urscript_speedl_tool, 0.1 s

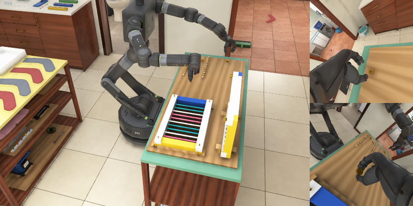R 202 1031 1529, 0 100 0, 10 0 99, 20, tips 15 29 124, 24 64 126, 7 64 125, -10 41 61, -21 40 55. L 536 1067 1935, 0 100 0, -92 0 -40, 40, tips 15 -19 125, 23 -74 126, 6 -74 125, -10 -41 66, -22 -39 59. Base. Camera 1171, -2 63 78, 100 3 0

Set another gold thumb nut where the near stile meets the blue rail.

speedl(in_tool([0.000, 0.000, 0.000, 0.00, 0.00, 0.00]), a=5) # right
rq_move(242) # right
set_thumb([0.000, 0.011, -0.005]) # right
set_index([0.000, -0.013, -0.001]) # right
set_middle([0.000, 0.000, 0.000]) # right
set_ring([0.001, 0.010, -0.019]) # right
set_little([-0.003, -0.002, -0.015]) # right
speedl(in_tool([0.000, 0.000, 0.000, 0.00, 0.00, 0.00]), a=5) # left
rq_move(149) # left
set_thumb([0.000, 0.000, 0.000]) # left
set_index([0.000, 0.000, 0.000]) # left
set_middle([0.000, 0.000, 0.000]) # left
set_ring([0.000, 0.000, 0.000]) # left
set_little([0.000, 0.000, 0.000]) # left
set_base([0.000, 0.000, 0.00])
